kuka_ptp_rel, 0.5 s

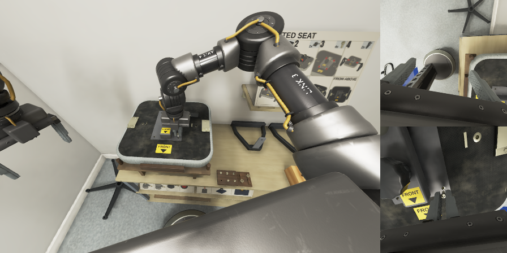R joints 106 7 -110 102 -69 12 23, 484 -56 282, 0 0 -100, -32 -95 1, 10. L joints 146 37 -129 130 -71 38 -135, 378 314 453, -11 13 -99, 81 -56 -16, 110. Torso joints 812. Base. Head -15 50. Camera 125 -20 754, 62 -17 -77, -26 -97 0

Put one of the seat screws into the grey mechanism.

R: PTP_REL {A1 -0.78, A2 0.01, A3 -0.46, A4 -0.37, A5 0.32, A6 -0.74, A7 -0.41}
R: GRIP(0.4)
L: PTP_REL {A1 0.01, A2 -0.02, A3 0.03, A4 0.02, A5 0.01, A6 0.02, A7 0.05}
